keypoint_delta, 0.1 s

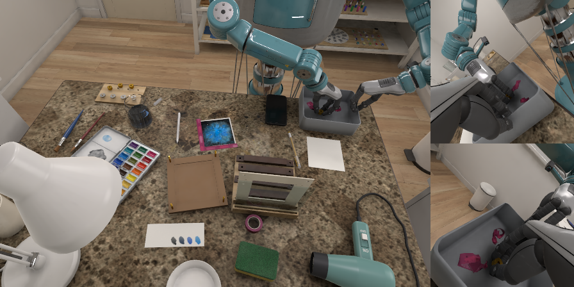R 372 650 638, 0 100 0, 100 0 -5, 8, tips 15 34 125, 25 55 126, 6 58 126. L 475 612 617, -18 98 3, 98 18 -11, 0, tips 14 -39 124, 22 -50 125, 3 -52 126. Base. Camera 672, 0 80 60, 100 0 0

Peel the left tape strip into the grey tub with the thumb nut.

R504500485508499498493500499t501514496i498493497m500492497 L500500500t506474488i497517492m501509495 B500500500
